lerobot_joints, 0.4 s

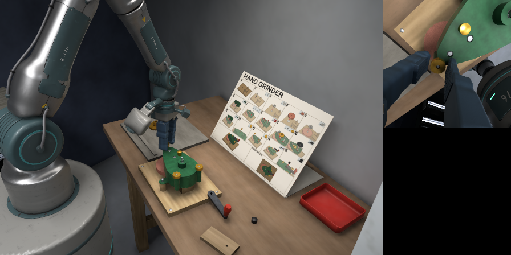R joints 4 30 124 -5 33 -103, 438 -41 111, -12 -4 -99, -97 -23 13, 30. Torso joints 257. Base. Camera -213 -674 759, 66 52 -54, 62 -78 1
{"j1.pos": 4.1, "j2.pos": 29.5, "j3.pos": 124.1, "j4.pos": -5.1, "j5.pos": 33.2, "j6.pos": -102.8, "grip.pos": 33, "t1.pos": 257.0, "forward.pos": 0.0, "left.pos": 0.0, "turn_left.pos": 0.0}

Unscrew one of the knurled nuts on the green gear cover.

{"j1.pos": 6.7, "j2.pos": 29.4, "j3.pos": 124.3, "j4.pos": 9.0, "j5.pos": 32.4, "j6.pos": -60.0, "grip.pos": 33, "t1.pos": 257.0, "forward.pos": 0.1, "left.pos": -0.2, "turn_left.pos": 0.0}
